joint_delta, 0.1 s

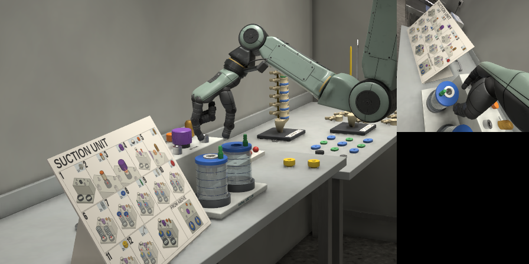R joints 12 3 117 25 -92 -38, 538 7 196, 0 0 -100, 83 55 0, 29, tips 20 23 148, 20 88 149, 8 53 81, -14 49 72. Torso joints 779. Base. Camera -27 1564 568, 35 -91 -22, -93 -35 -4

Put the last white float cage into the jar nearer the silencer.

R556510499488500522501t500499500i500501500m500500507r500499506 B500500500
